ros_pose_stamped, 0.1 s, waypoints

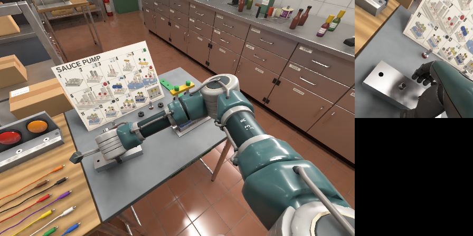R 515 61 890, -1 1 -100, 100 5 -1, 67, tips 15 6 124, 21 88 125, 4 88 125, -12 88 121, -28 90 109. Base. Head -23 49. Camera 126 -33 1467, 61 -26 -75, -39 -92 0
pose: {position: {x: 0.5150, y: 0.0609, z: 0.8901}, orientation: {x: -0.688, y: -0.726, z: 0.000, w: 0.010}}
gripper: {position: 0.0666}
thumb: {thumb_x: 0.0151, thumb_y: 0.0062, thumb_z: 0.1243}
index: {index_x: 0.0207, index_y: 0.0877, index_z: 0.1254}
middle: {middle_x: 0.0039, middle_y: 0.0879, middle_z: 0.1254}
ring: {ring_x: -0.0124, ring_y: 0.0883, ring_z: 0.1213}
little: {little_x: -0.0279, little_y: 0.0902, little_z: 0.1089}
base: {forward: 0.0000, left: 0.0000, turn_left: 0.000}
head: {pan: -0.401, tilt: 0.850}

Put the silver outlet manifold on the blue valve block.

pose: {position: {x: 0.5155, y: 0.0612, z: 0.8837}, orientation: {x: -0.692, y: -0.722, z: -0.003, w: 0.008}}
gripper: {position: 0.0665}
thumb: {thumb_x: 0.0151, thumb_y: 0.0057, thumb_z: 0.1243}
index: {index_x: 0.0207, index_y: 0.0884, index_z: 0.1255}
middle: {middle_x: 0.0039, middle_y: 0.0884, middle_z: 0.1254}
ring: {ring_x: -0.0124, ring_y: 0.0890, ring_z: 0.1213}
little: {little_x: -0.0279, little_y: 0.0901, little_z: 0.1092}
base: {forward: 0.0003, left: 0.0002, turn_left: 0.000}
head: {pan: -0.405, tilt: 0.832}
